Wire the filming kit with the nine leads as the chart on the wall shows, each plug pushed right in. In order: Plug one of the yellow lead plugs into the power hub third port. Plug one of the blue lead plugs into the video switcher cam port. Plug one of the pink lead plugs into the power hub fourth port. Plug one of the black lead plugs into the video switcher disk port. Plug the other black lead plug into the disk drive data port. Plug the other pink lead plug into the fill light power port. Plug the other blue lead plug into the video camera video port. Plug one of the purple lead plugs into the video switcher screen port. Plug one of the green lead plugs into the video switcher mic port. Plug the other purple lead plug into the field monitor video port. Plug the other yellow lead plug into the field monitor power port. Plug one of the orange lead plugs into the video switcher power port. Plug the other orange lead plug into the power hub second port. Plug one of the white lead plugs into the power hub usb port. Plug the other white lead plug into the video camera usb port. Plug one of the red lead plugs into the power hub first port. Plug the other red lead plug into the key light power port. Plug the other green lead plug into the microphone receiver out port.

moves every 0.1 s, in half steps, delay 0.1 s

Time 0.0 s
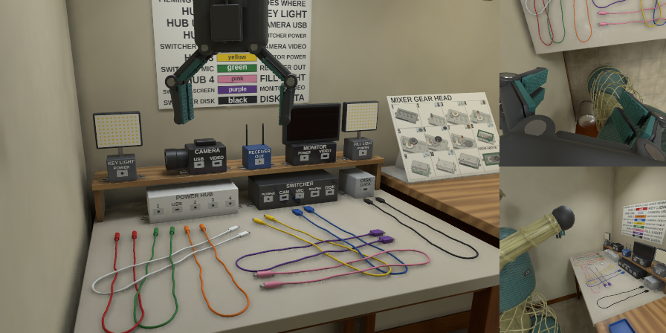C515 R494516373500600500599500488112e608469409

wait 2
R499502504502502501500
R496504507505506504500
R493506510507508504500
R491508516510510507500
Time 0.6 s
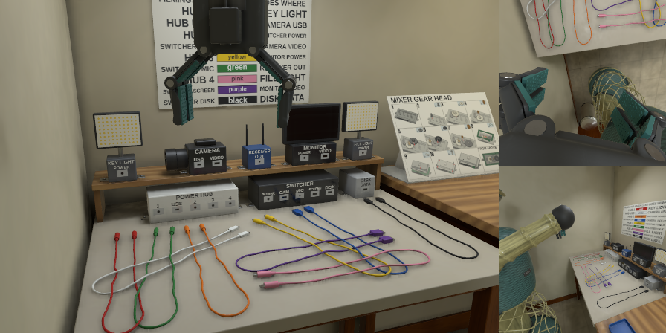C515 R494517374499600502599502486112e608468408

R490512522514514508500
R488512528516516511500e505490497
R483512532519518514500e507492498
R481512536520520516500
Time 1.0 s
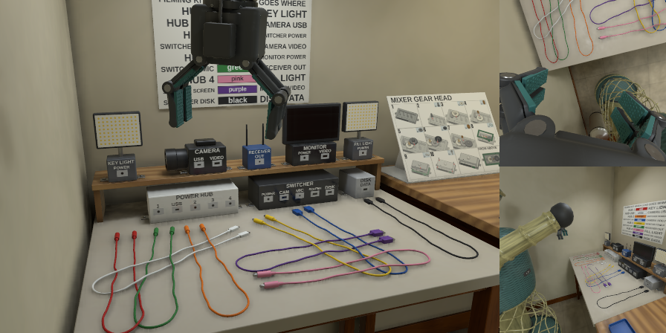C515 R491520380492599514596511475112e609466408

R481510538521522521500
R480508542525522524500
R479506546526522526500
R477502545525520530500
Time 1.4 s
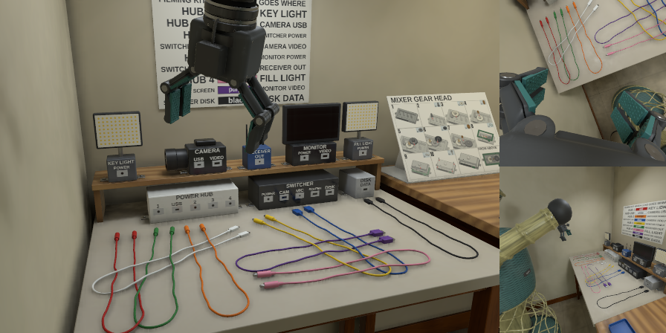C515 R487522388483594530589528464112e611462406

R476498547524518534500
R477492545523516536500e515470490
R477490544523514538500e513462483
R477488537523510538500e515464483
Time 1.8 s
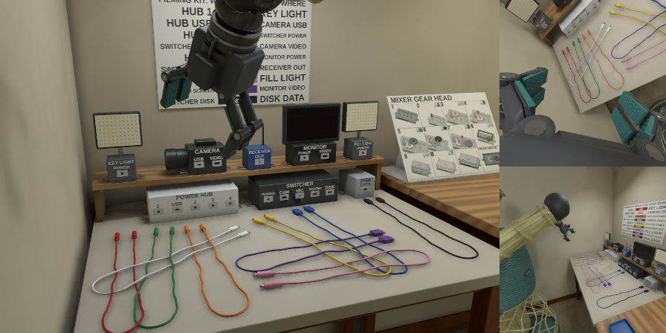C515 R481521399466578552571558459112e613457404

R478484533520504539500e517466484
R481482530518498540500e519464485
R482484526516494540500e519464483
R486488521513488535500e520462481
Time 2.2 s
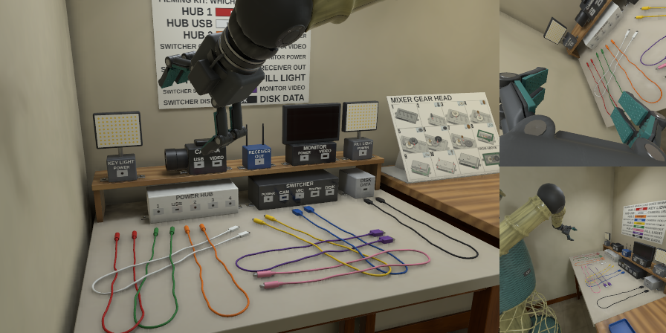C515 R477518407447557563549581468112e617449401

R491494518510482530500e523460477
R499498518508478525500e525458476
R508506517503474518500e528458475
R518514518501472511500e528456473
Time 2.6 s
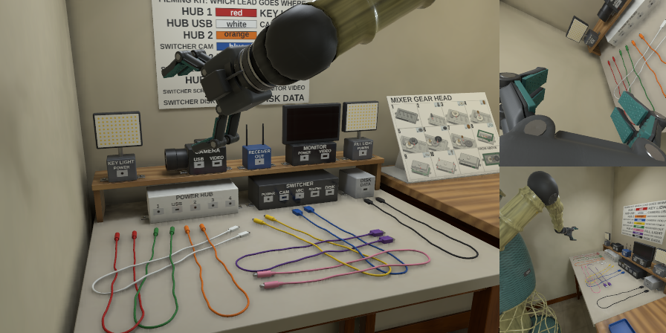C515 R475517410431541559536591479112e621440395

R532526519499470502500e529456471
R548536522498472493500e531456469
R564544524494474484500e531456465
R578548526492478477500e529456463
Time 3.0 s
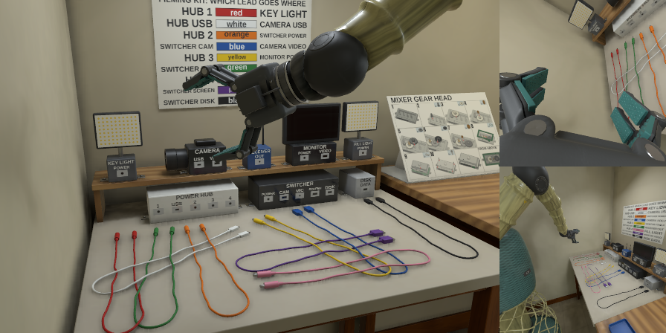C515 R483524415418541541539591487112e627431389

R593552530491482473500e528456460
R607554534491486466500e526456460
R620554538490492462500e523458456
R632550541490498460500e521460454
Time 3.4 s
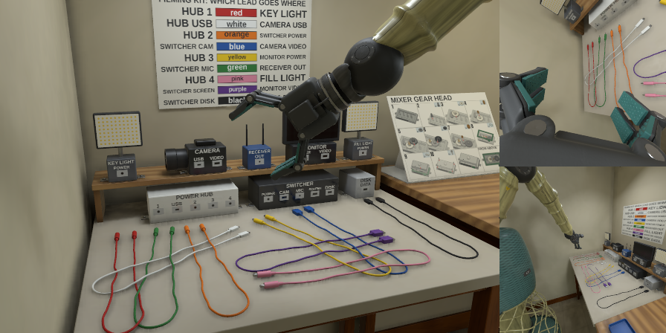C515 R502534421423557529556582488112e634422382

R642546542492502456500e521462456
R650536544492508456500
R655528546493512457500e517466455
R656520542495514457500e514468456
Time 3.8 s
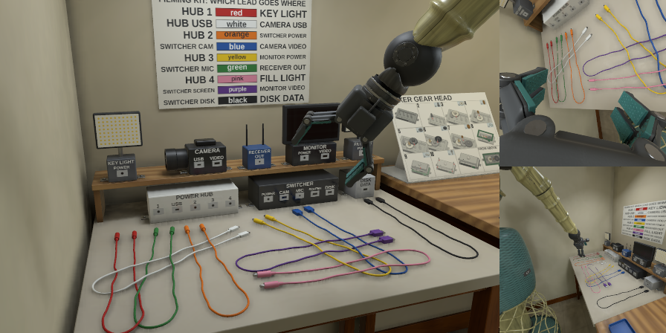C515 R537545431448582525580557481112e640415373

R655510539497518458500e512470458
R649500538499520458500e509474459
R642494534501520461500e508478463
R635488530502520463500e508478465
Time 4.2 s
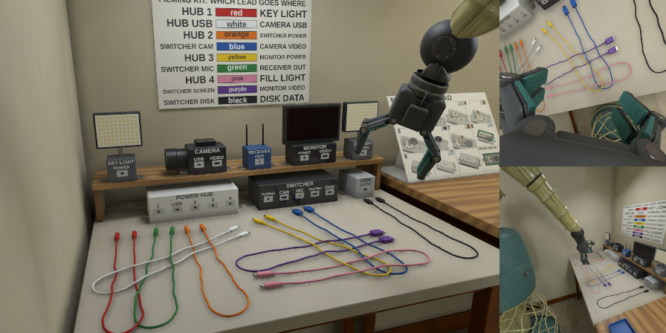C515 R571547439478593528590531469112e645409365

R626484525503520468500e505480468
R613480519504518470500e502484469
R600480516505518474500e501486473
R585480514504516478500e500488477
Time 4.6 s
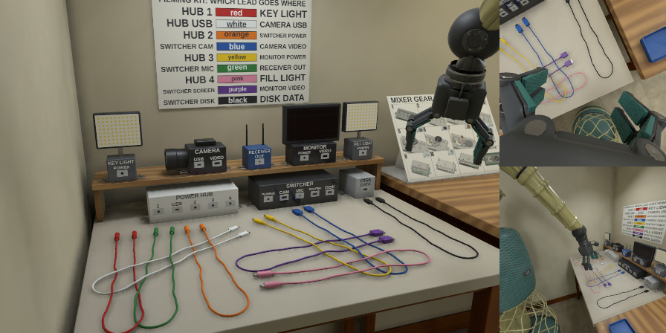C515 R599543444503595531589511456112e649405359

R570480511503512480500e499490481
R554484507504510485500e498492485
R540488505503508488500e495494488
R524492503502506492500e494496492
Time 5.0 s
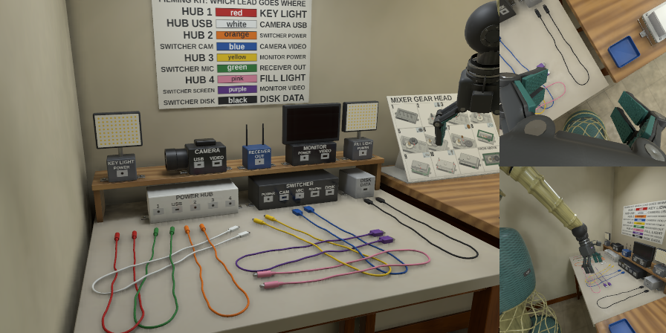C515 R614539446518593533586502449112e651403355

R510496501
hold
hold
hold
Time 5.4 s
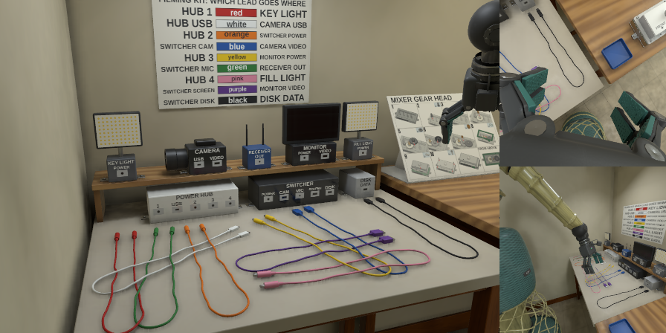C515 R616539447520592533585500447112e651402354

hold
hold
B501500505
B504500515
B508500526
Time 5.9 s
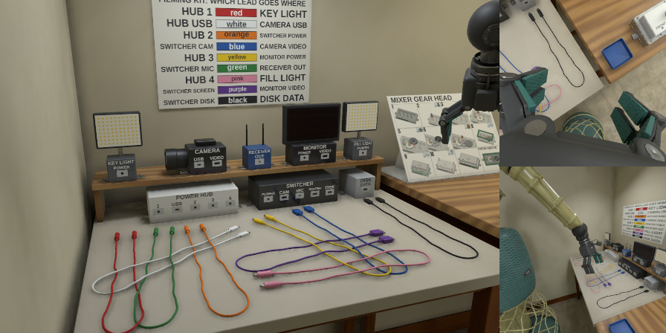C515 R615539447520592533585500447112e650402354

R497502503 B511500536
B513501546
R496500499 B516501555
R496498499 B518501561
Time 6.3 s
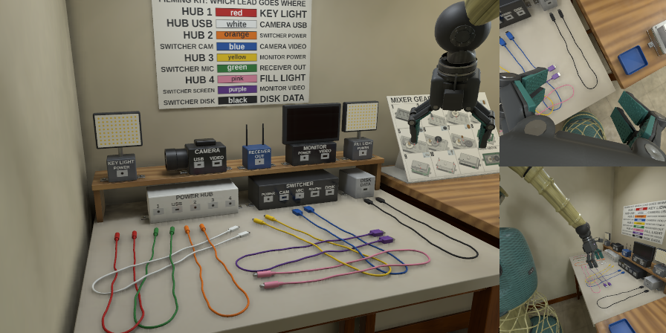C515 R598539452516592535590500457112e643402364

R498500501 B520501568
B522501573
B523502576
R498500499 B523502578
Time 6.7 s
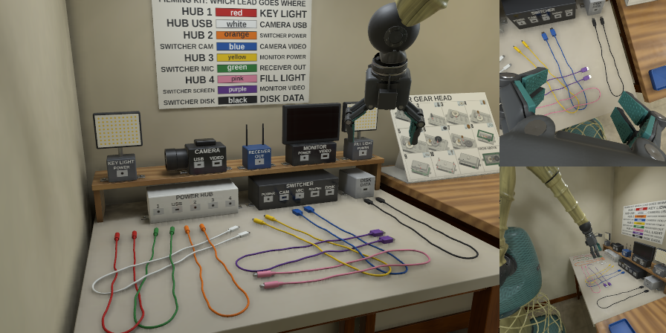C515 R569539457510592537596500473112e626402380

B522502576
B522502575
B522502571
B520501566
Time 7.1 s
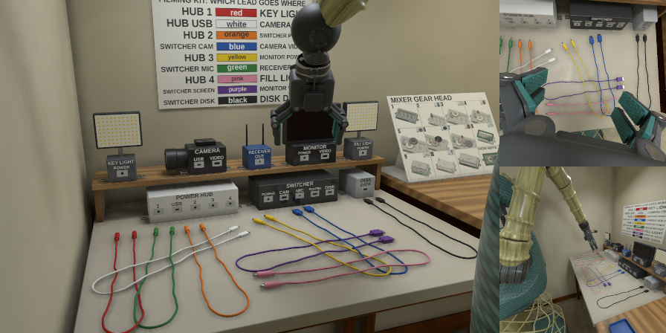C515 R525539455500592539600500500112e602402395

B517501559
B515501553
B513501544
B510501533
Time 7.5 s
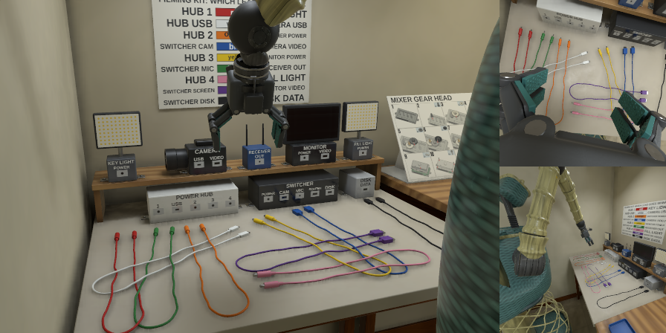C515 R495539447493592538598500518112e583402402

R501500502 B507501522
R504498501 B503500511
R504498501
hold
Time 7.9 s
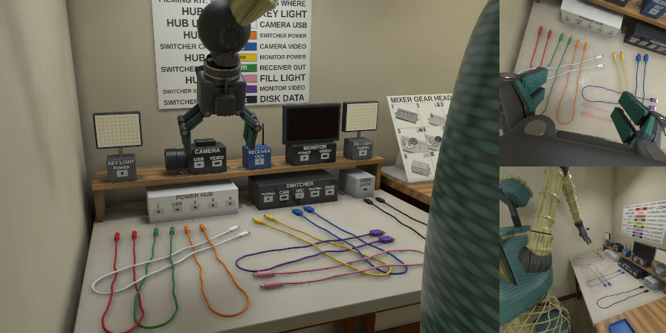C515 R483539442490592537597500525112e574402404

hold
hold
R515506506502500501500
R534512512506500502500
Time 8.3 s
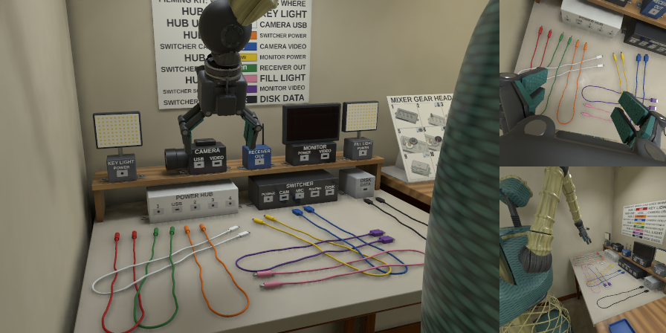C515 R484539442490592537597500526112e575402404

R553520519508498502500
R564526524510498503500e501488452
R570528530512500503500e488490439
R571528528512500501500e477494427
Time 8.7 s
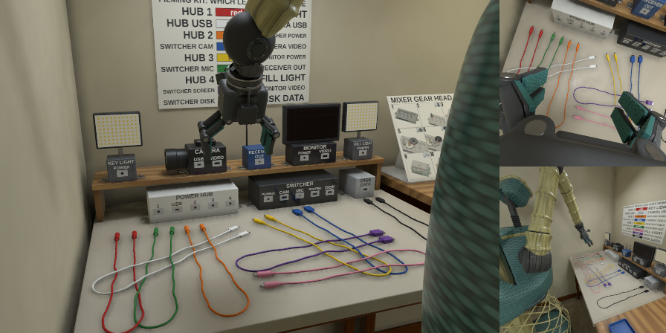C515 R494543446488590542596500527112e575400396

R560524523512498501500e474500437
R547518517510498503500e479502455
R534514514e485502473
R523508508502500499500e489502487
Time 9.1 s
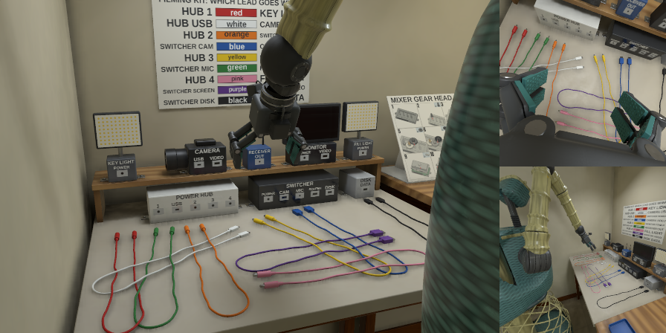C515 R507548452485586549596500528112e571399383

R512502503e497500495
Re500500500
Re500502500
Re499502502
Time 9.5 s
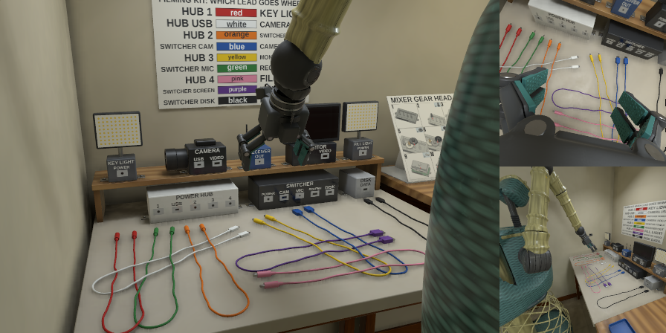C515 R511549453486585550596500528112e569400381

Re499500502
Re500500500
hold
hold
hold
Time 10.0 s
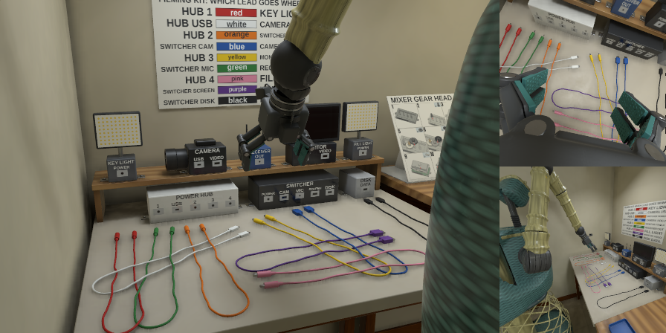C515 R511549453486585550596500528112e570400381

hold
R498512514496496499492e509502548
R496526530490490497474e526508607
R496546553483484495500e530520644
R494558567479478492471e526536657
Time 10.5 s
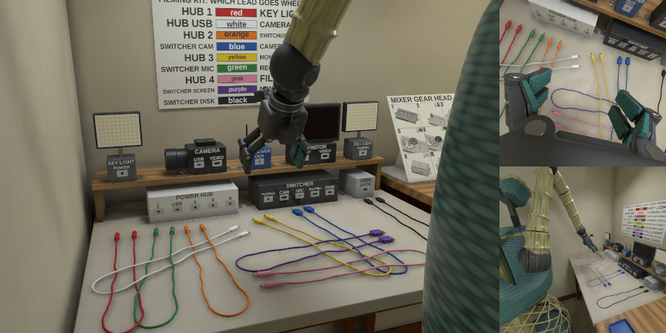C515 R510552456485587547595500531094e572400393

R492564573478474490500e530552668
R491568576476474489475e539568673
R491570583475472487500e539584665
R493572585475470485500e529592647
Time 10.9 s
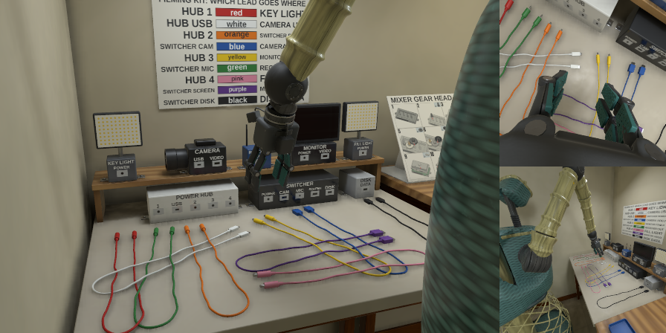C515 R509566471485595528588500548054e580412430

R492568579477472485500e519594624
R491562570481474486500e519596609
R494552559485478487500e518588590
R497542549489484489500e511572565
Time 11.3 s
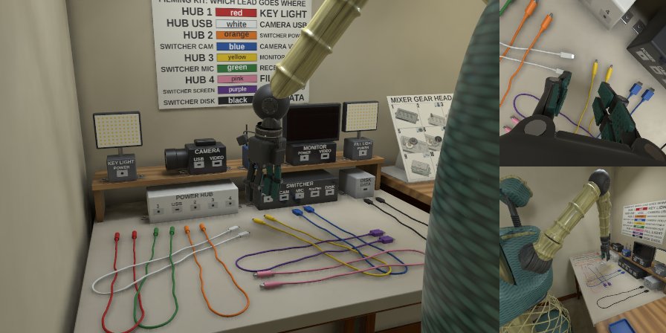C515 R507582489493599508576500565050e586433459

R497528534494488492500
R497518520497492495500
R497508510499496498500
R499502502
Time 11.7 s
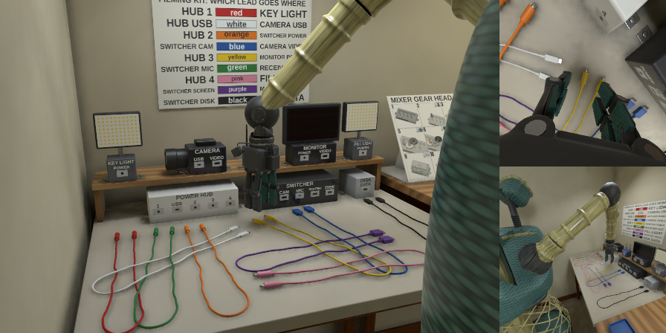C515 R507589498499600501569500572050e587445470

hold
hold
hold
hold
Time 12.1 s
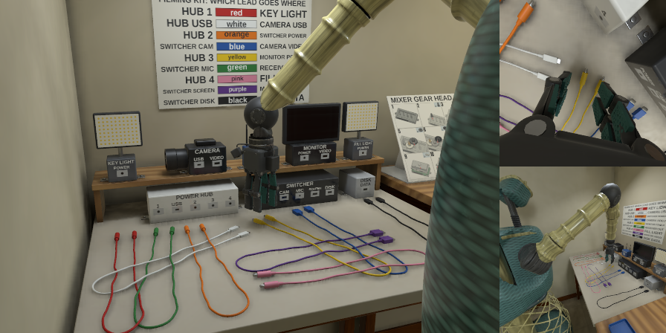C515 R507589498500600500569500573050e587446470

R503520497495500495470
R506538493491500489500
R504550495490500491500
R501548496495500495500
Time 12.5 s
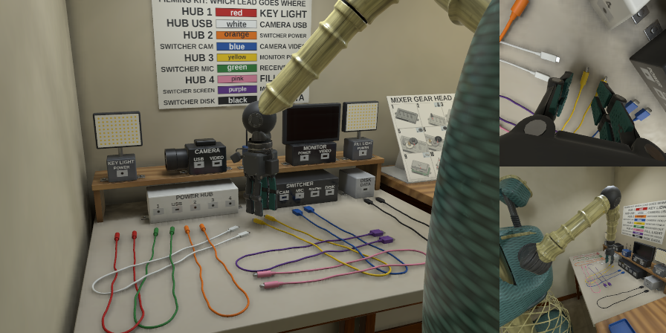C515 R507593497504600497569500573036e585449472

R503538497
R501524498500500500500e495516509
hold
R500510500
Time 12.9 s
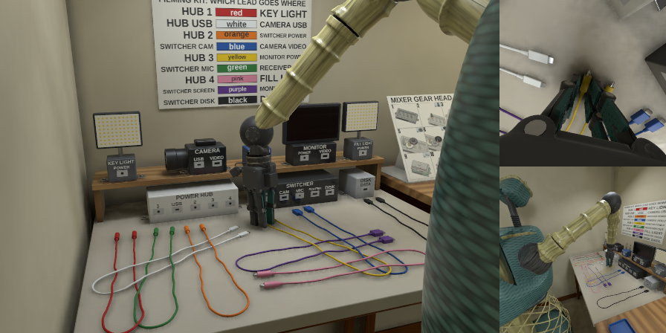C515 R508601497506600495569500573020e581455475

R500510500500500500490
R500508500498500499490
R500508500498500499490
R500508500499500498494
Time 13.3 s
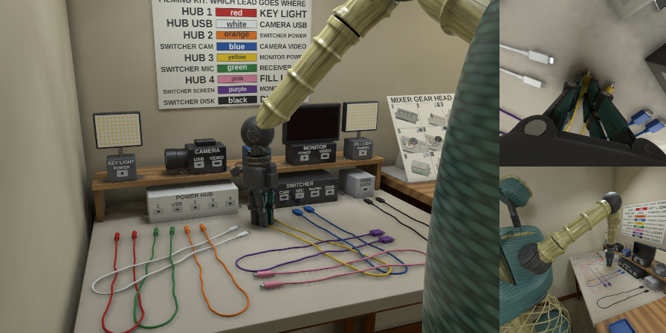C515 R508601497505600495569500573011e582455475

R500508500501500498494
R500508500500500500495
R500508500
hold
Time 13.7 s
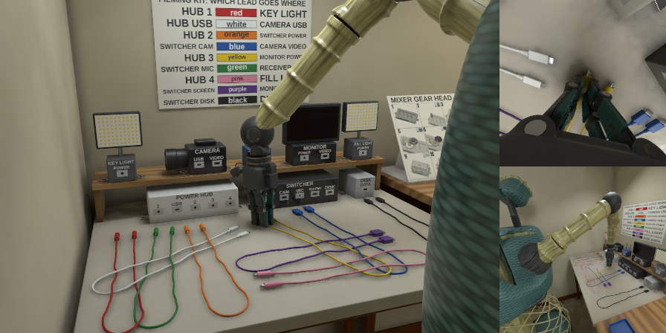C515 R508601497505600495569500573011e582455475

R500508500499500498500
hold
hold
hold
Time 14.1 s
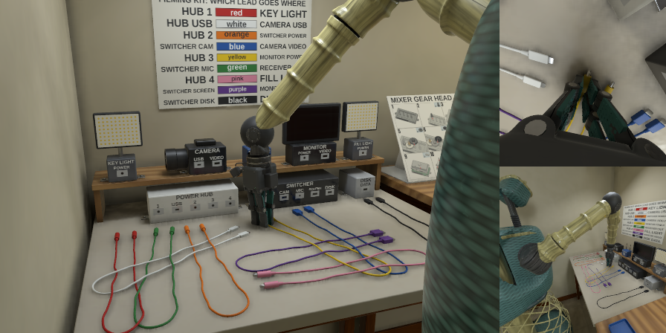C515 R508601497506600495569500573011e582455475

hold
R500488500
R498466499
R487444494500508500500
R473436484501518502500e501462475
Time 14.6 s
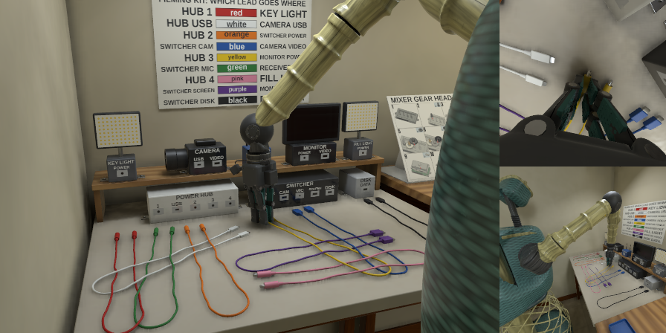C515 R507598497506600494569500573011e583453474

R442454471505534504500e467466464
R417480464507548504500e428476453
R408500474509552505500e410488452
R413510490509548505500
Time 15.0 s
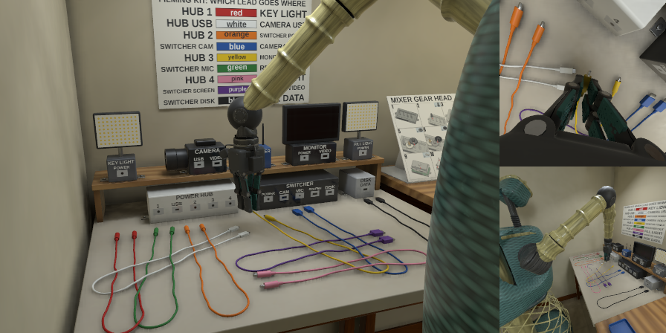C515 R496588492502600497584500554011e575446466

R436522515505532504500
R455528533503518505500
R476524535
R490514526
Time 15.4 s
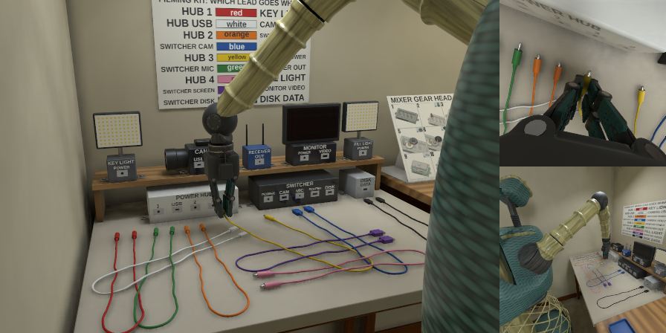C515 R481593494500600500596500530011e560450461

R497506512502500501500
R499502502
hold
hold
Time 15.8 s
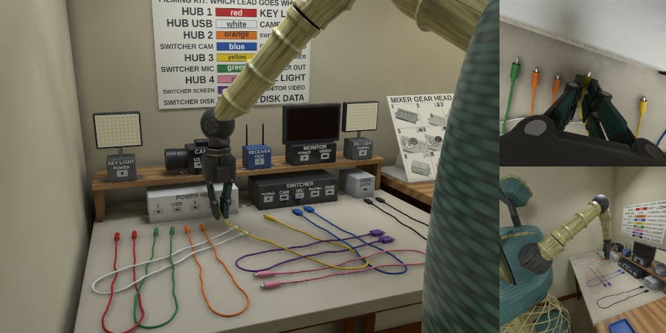C515 R479595497499600501596500529011e559453463

hold
hold
hold
hold
R492498512
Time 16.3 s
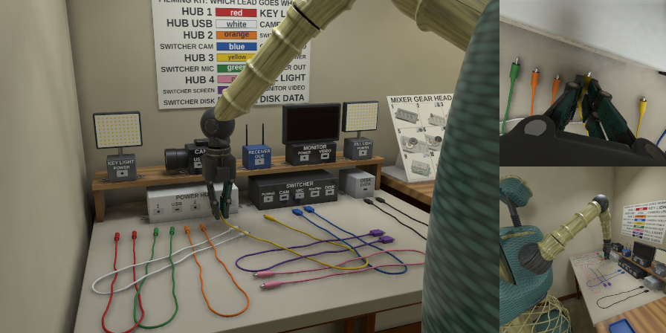C515 R480595497499600501596500529011e559453463

R483498524
R484500529
R489502524
R492498521
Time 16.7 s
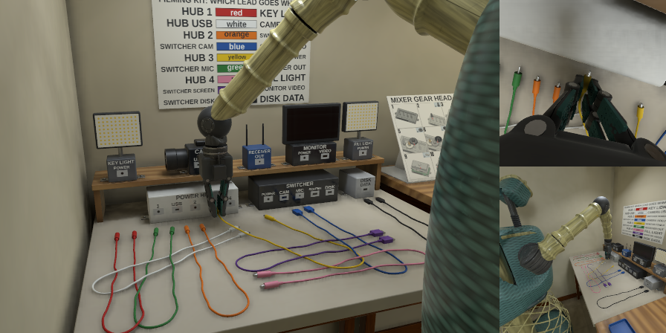C515 R477595502500600501596500529011e558456464

R493498519
R492498521e504512509
R492498523
R494498521
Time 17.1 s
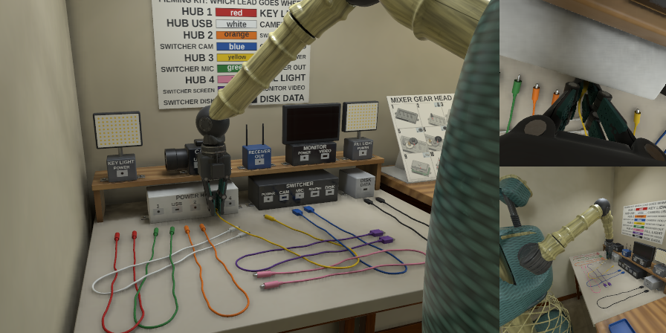C515 R476595505500600500596500529011e558459466

hold
hold
R497498510
R498498506504500501513
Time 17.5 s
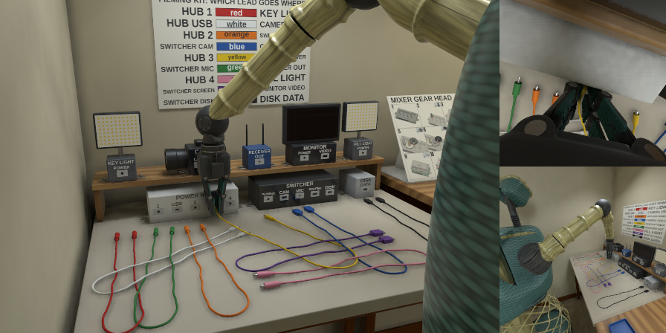C515 R476595506500600499596500529011e558460467

hold
hold
R500500500
R501496498
